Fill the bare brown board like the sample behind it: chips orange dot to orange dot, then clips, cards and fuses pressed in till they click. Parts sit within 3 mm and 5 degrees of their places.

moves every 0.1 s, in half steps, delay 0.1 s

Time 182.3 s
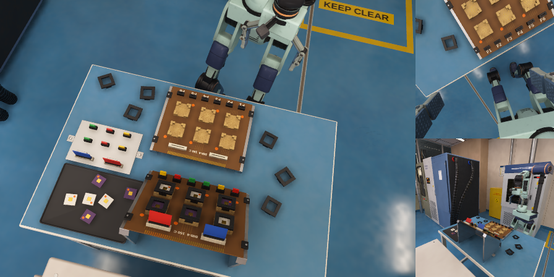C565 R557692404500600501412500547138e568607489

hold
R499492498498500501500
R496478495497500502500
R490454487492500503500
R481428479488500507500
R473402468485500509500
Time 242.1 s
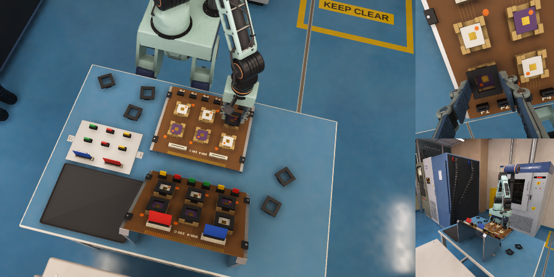C565 R540748384501600500403501522051e505615435

hold
R500502500
R500506500
R501508502
R500508500
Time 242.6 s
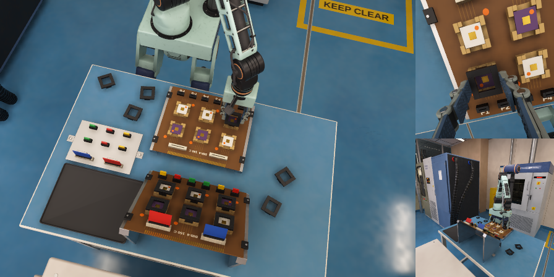C565 R540749384501600500403501523051e505615435

R498512501
R498516501
R500518500
R500516500
R500518500
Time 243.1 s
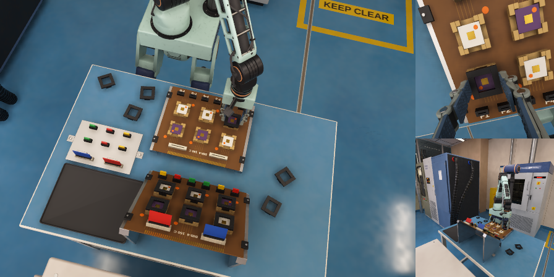C565 R540751384501600499403501523051e507616433

R500522500
hold
R500520500
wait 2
R500510500
R500502500
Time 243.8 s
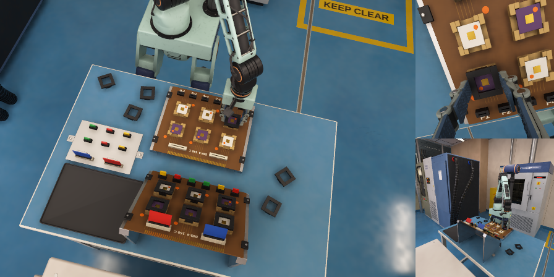C565 R540752384501600499403501523051e507616433

R500498500
R500494500
hold
hold
R500496500500498500515
hold
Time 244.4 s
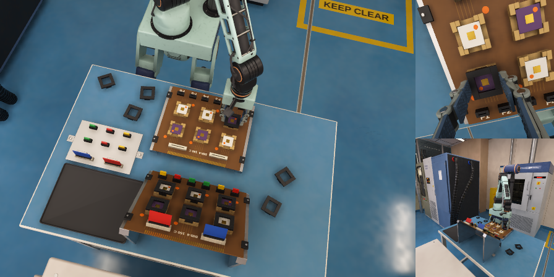C565 R540752384501600499403501523051e507616433

hold
hold
R502490499
R506476493503502501500
R524474473500510500500
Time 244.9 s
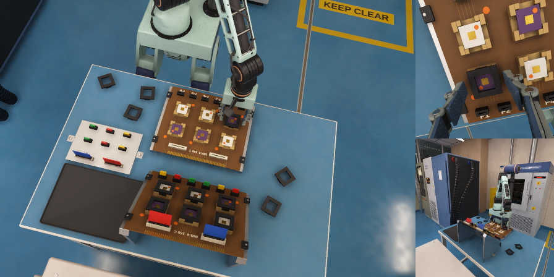C565 R540751384501600499402501522066e506616434

R545482451500520500500
R568494427503532501500
R582502410502542499500
R588508404500546500500
R590508403498548501500
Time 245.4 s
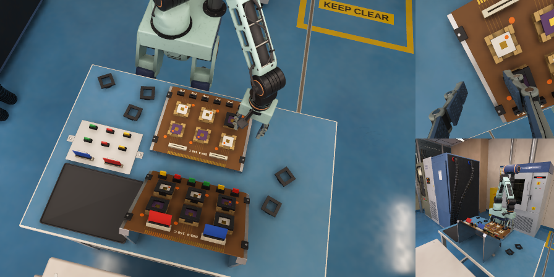C565 R554747369500600501410500544066e515623426

R591512400497548499500
R589514401499546498500
R579518412499542498500
R569524425497538499500
R547526451497524497500
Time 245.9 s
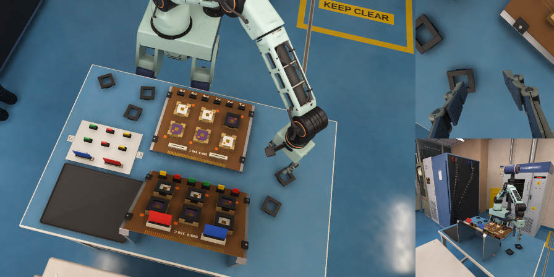C565 R578750343499600501437498577066e532647410

R524524473497512497500
R508514488
hold
hold
hold
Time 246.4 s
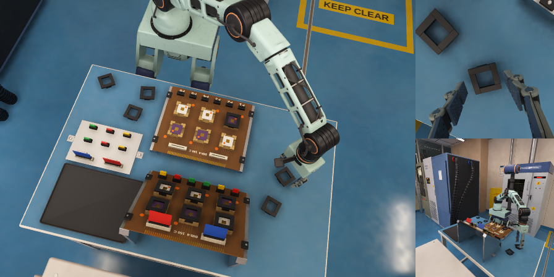C565 R585755336500600500446500584066e537658405

R500510500
R501522502
R501526502
R500518500
R500510500
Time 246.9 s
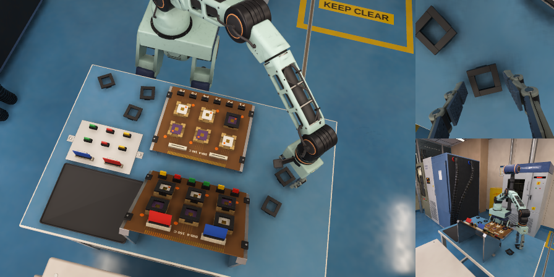C565 R585758337500600500446500584066e537659405

hold
hold
R500500500500500500476
hold
hold
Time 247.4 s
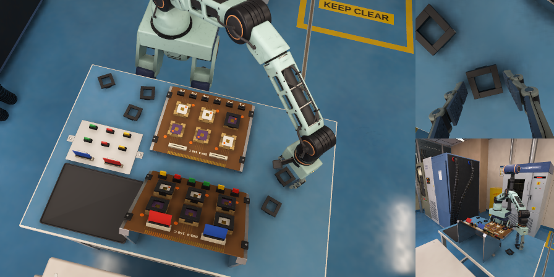C565 R585759337500600500446500584064e538660405

hold
hold
hold
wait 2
R498488501
R493476503500498500500
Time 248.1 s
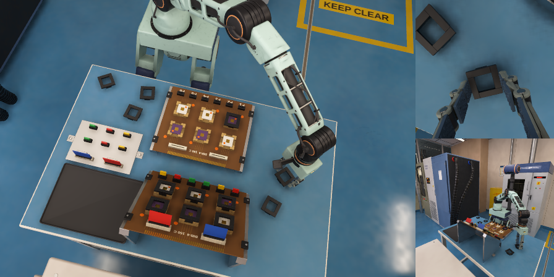C565 R585759337500600500446500584051e538660405

R472464516500490500500
R449460529500480500500
R425460544500466500500
R408468555501458502500
R400474558501456502500
